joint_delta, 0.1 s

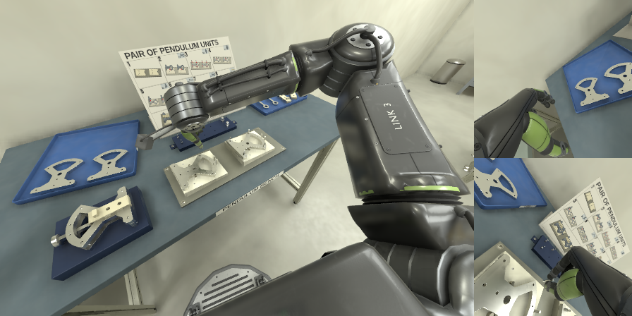R joints 114 20 -105 109 66 -78 72, 491 -31 73, 12 -25 -96, 96 27 5, 0, tips 15 35 125, 16 52 126, 6 43 68, -10 41 61, -22 40 55. L joints 109 86 -75 104 80 -91 30, 419 481 181, 1 -1 -100, -96 -26 0, 80, tips 15 1 124, 24 -95 125, 7 -94 125, -10 -40 66, -22 -39 60. Torso joints 290. Base. Camera 96 -24 408, 64 -22 -74, -33 -94 0

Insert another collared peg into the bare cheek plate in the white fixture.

R525532515613518464570501t502507498i500499499m500500500r500500500l500500500 L499500499499499501500500t500500500i500499500m500500500r500500500l500500499 B500500500
